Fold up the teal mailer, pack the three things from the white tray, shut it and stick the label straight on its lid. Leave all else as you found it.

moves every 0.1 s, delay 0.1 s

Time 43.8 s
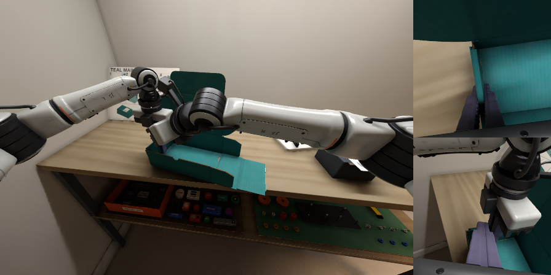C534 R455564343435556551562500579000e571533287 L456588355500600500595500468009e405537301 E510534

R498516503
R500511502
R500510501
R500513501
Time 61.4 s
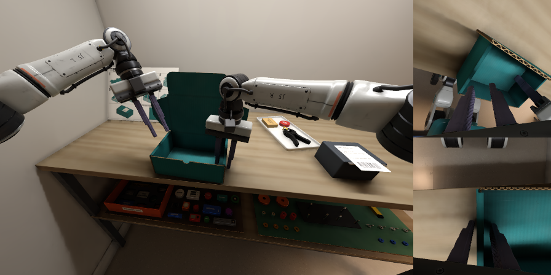C534 R514590338496600500405496532031e570521284 L463561343537589474584480551030e404525298 E510534

R502500500500501500497
R501500500500501500497 L500501501500500500497
R500500500500500500500
L500500500500500500497
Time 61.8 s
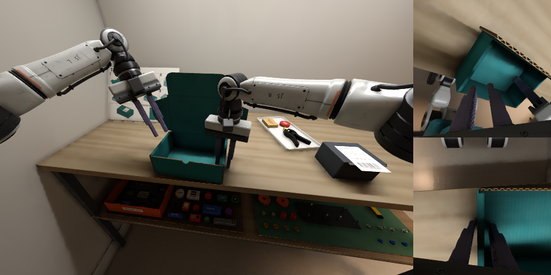C534 R515590338497600501406497533028e570520284 L463561344539589475583479552023e404526298 E510534

hold
R500500500500500500497 L500500500500500500497
hold
L500501500500500500497
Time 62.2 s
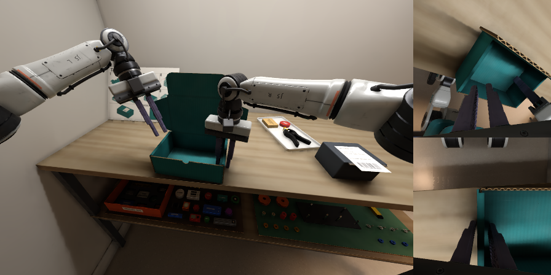C534 R515590338497600501406497533025e570520285 L463561343539589475583479552017e404526298 E510534

hold
L500500500500500500497
hold
L500500500500500500497
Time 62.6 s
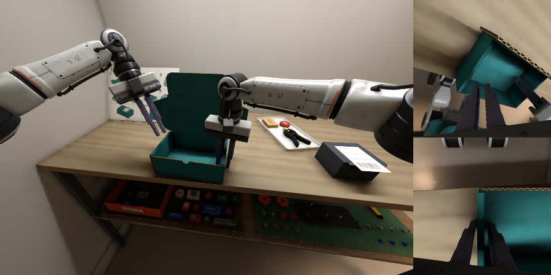C534 R515590338497600501406497533025e570520284 L463561343539589474583479552011e404526298 E510534

hold
R500500500500500500497 L500500500500500500497
hold
R500500500500500500497
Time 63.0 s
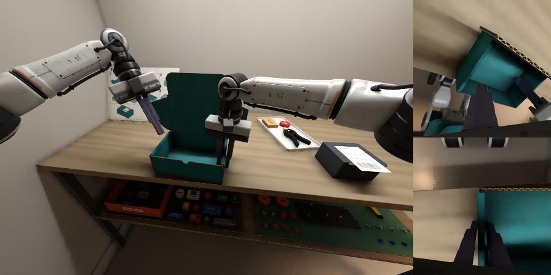C534 R515590338497600501406497533019e570520284 L463561343539589474583479552000e404526298 E510534

hold
R500500500500500500497
hold
R499500500500499500493 L499500499500500500507
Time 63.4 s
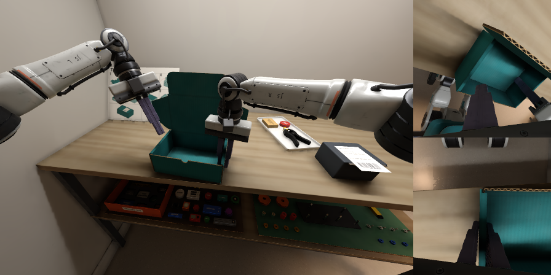C534 R515590338497600500406497533014e570520284 L463561343539589474583479552000e404526298 E510534

R499500500500495499500 L496499497
R500501500500491498495 L493497496500500500509
R500500500500490498495 L492497495
R504500499500492498500 L492497495500500500513
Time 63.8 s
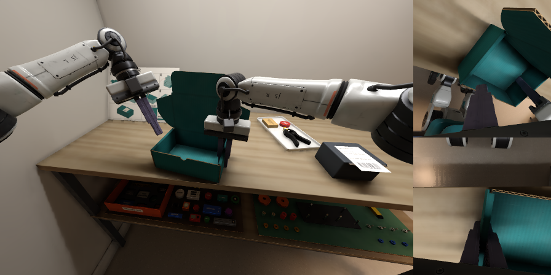C534 R515590338499600500403499526009e569520285 L462560342539589475583479552000e402526297 E510534

R512500497500495499500 L492497495
R522500495 L492497494499500500504
R528500494500498500500 L492497494
R531500493500497500500 L493497495500500500504
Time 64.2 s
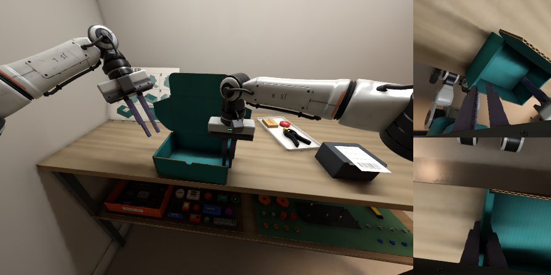C534 R520590336500600500402500518009e573520284 L458559340539589474583479552017e399526295 E510534

R531500492 L493497495
R530500493500498499500 L492497495500500500505
R526500494500498499500 L492497495e493496494
R520501495500499499513 L493498496
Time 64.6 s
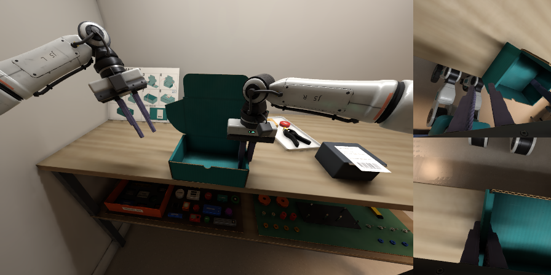C534 R533590333500600501401500514009e586519280 L455558338539589474582479553026e396526293 E510534

R510501498500499500500
R503501500 L499500499
hold
R500500500 L500500500
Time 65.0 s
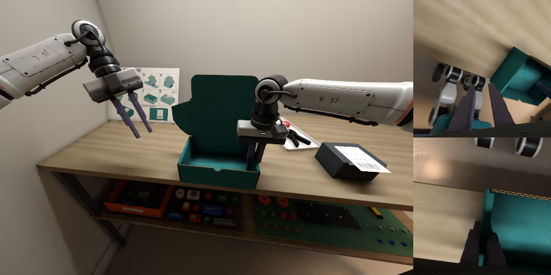C534 R539590332500600500401500513021e591520278 L453557337539588474582479553026e394525292 E510534

hold
hold
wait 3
R499500500
hold
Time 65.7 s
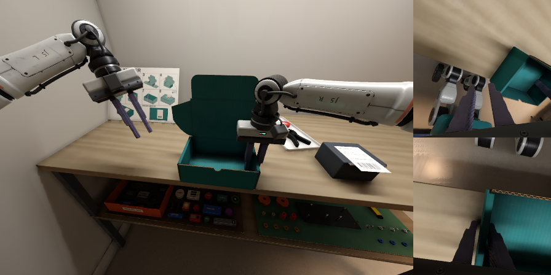C534 R538590332500600501401500513022e591520278 L453557337539588474582479553026e394525292 E510534

hold
hold
R500481500
R500463500
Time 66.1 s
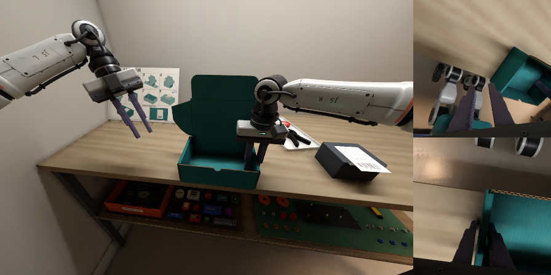C534 R538587332500600500401500513022e590518278 L453558337539588474582479553026e394525292 E510534

R500456499e492478495
R501458498500500500505
R507461491
R513466482499500500510
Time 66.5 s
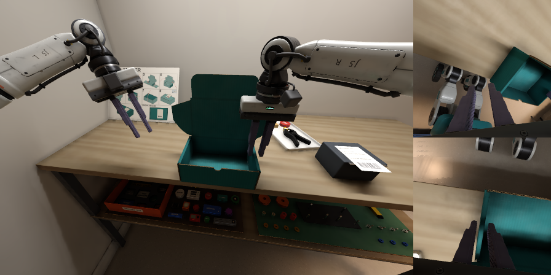C534 R539570331500600501401500513022e588511276 L453557337539588474582479553026e395525292 E510534

R519473476
R522480472500499499500
R519489471501491496500
R515496470502482493500
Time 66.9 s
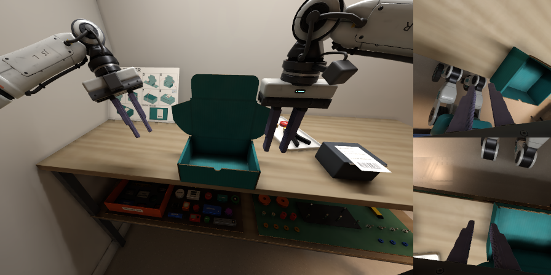C534 R547559320501600501401501510032e597506268 L453557337539588474582479553026e394525292 E510534

R514500465502475491500e519494481
R516500459503470489500e521494478
R518500457503468488500e521496477
R517500459503469488500e520498477
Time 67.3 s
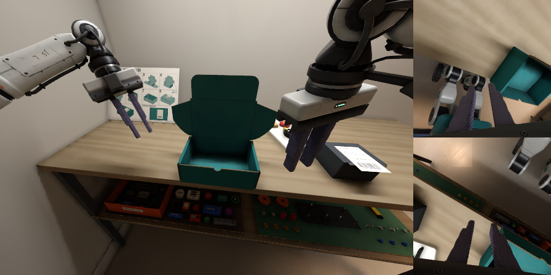C534 R555559302516598512408519465032e608504257 L453557337539588474582479553026e394525292 E510534

R514499464503472489500e517500479
R510499471502477491500e513501483
R506500483500487495500e507500490
hold
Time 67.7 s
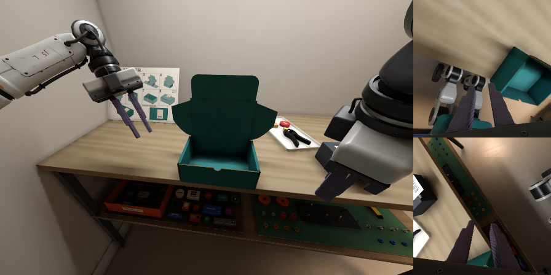C534 R560559290523595522427532439032e614503250 L453557337539588474582479553026e394525292 E510534

hold
hold
B501500501
B509500505
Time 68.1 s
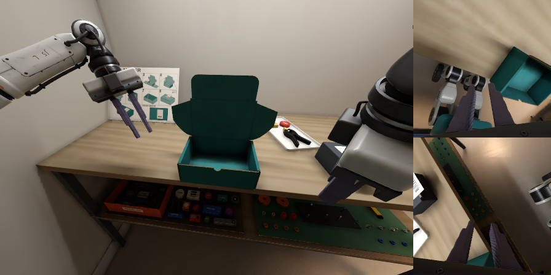C534 R560559289523595522428531438032e614503249 L453557337539589474582479553026e394525292 E510534

B524500511
B540501518
B548501522
R499500501 L499501501 B548501522
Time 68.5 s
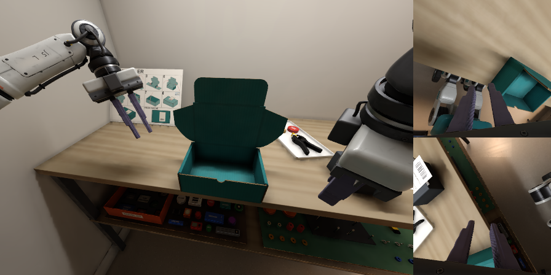C534 R560559289523595522428531438032e614503245 L453557337539589474582479553026e394525290 E510534

B540501519
L500499499 B525500512
B508500506
B499500511
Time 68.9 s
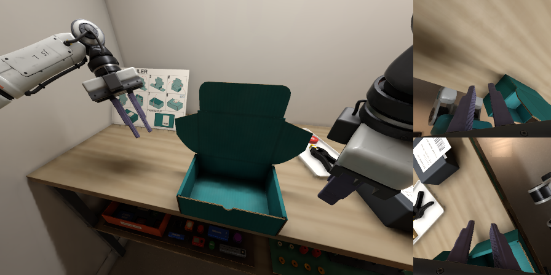C534 R559559289523595521428531438032e614503249 L453557336539588474582479553026e394525291 E510534

B498500524
B499500539
L499501501 B500500552
R499500500500499500500 B500500562
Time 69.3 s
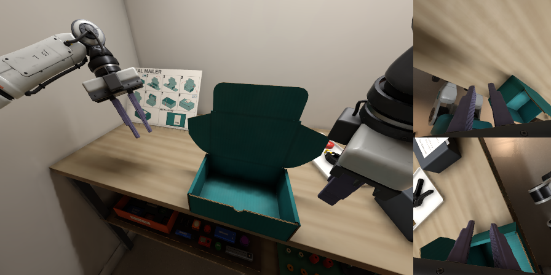C534 R559559289523595521428531438032e615503247 L453557337539589474583479553026e396525294 E510534

L499500500 B500500568
B501500570
B501500569
L500500500 B500500564
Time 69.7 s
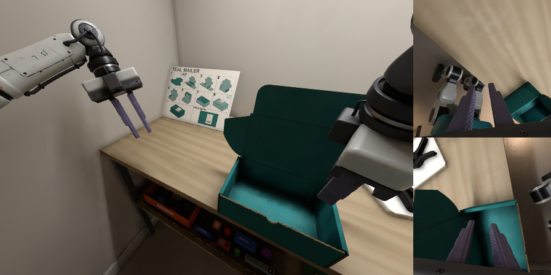C534 R559559289523595522428531438032e615503246 L453557337539588474582479553026e396525295 E510534

B500500556
B500500544
L501500500 B500500530
R501500500 B500500515
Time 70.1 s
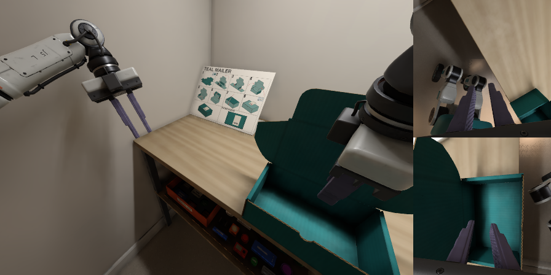C534 R559559289523595521428531438032e615503248 L453557337539588474582479553026e395525293 E510534

L502500500
R501500500
hold
hold
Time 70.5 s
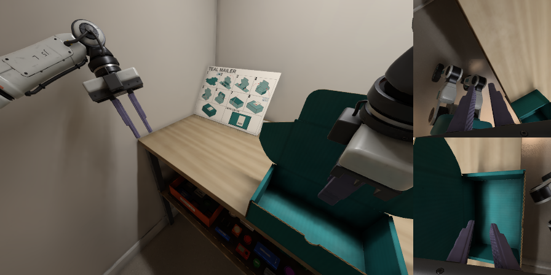C534 R560559289523595522428531438032e614503249 L453557337539588474582479553026e394525292 E510534

hold
E491501
E468503
E436506
E404508
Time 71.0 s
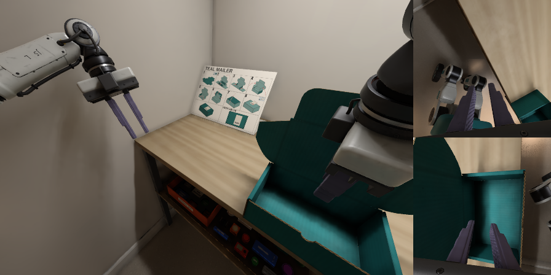C534 R557559292522595523431531435032e613503254 L448557335540588476580479556026e392525287 E508534

E378511
E363512
E362512
E374511
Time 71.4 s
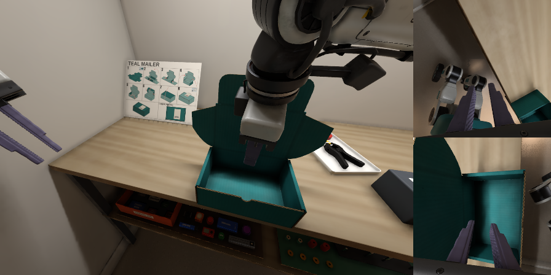C537 R520558311509595530469531410032e588502303 L404556299546588497545479587026e376524231 E480536

E399509
E433506
hold
hold
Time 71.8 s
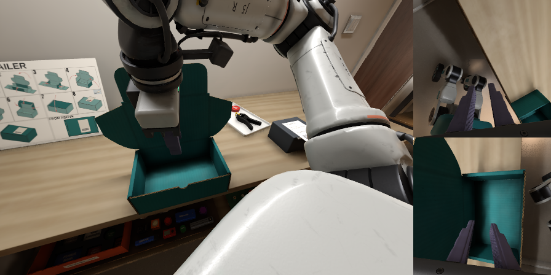C539 R478557310493595530516531406032e540501336 L381555244542588520498479598026e389523171 E452539

hold
hold
hold
hold
R500497499500501501500
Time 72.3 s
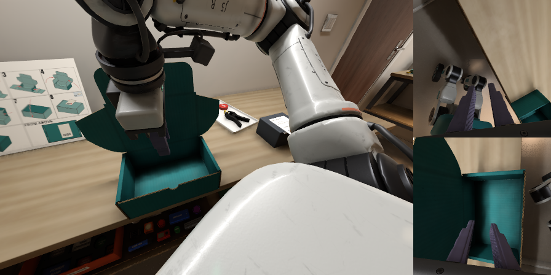C540 R475557309492595530518531407032e537501337 L381555241542588521495479598026e391523168 E450539

R501483497500505504500
R501467494500510509500
R501453495500516514500e515481488
R500444499499522517505e524473481
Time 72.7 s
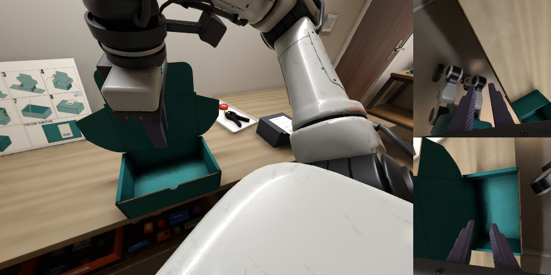C540 R475546308486594531505532405032e539498336 L381555241542588521495479598026e391523168 E450539

R498441506496527520500e527477482
R496444514494531522509e523486487
R497452524493533522500
R498459531492534521505
